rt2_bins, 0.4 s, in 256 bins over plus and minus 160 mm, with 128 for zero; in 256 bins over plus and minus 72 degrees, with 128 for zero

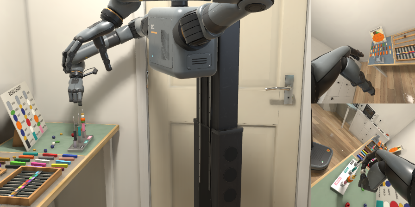R 342 -504 173, 1 6 -100, 38 92 6, 4, tips 17 30 107, 25 57 109, 6 44 65, -13 41 58. L 465 274 470, 6 -1 -100, -100 0 -6, 96, tips 17 13 122, 29 -106 123, 6 -107 125, -18 -107 121. Base. Camera 723 1416 639, -36 -90 -23, -93 38 -2

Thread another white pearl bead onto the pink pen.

0 122 126 123 128 128 128 255 128 128 128 128 128 128 128 128 128 128 128 128 128 128 128 128 128 128 0 128 128 128 128 128 128 128 128 128 128 128 128 128 128 128
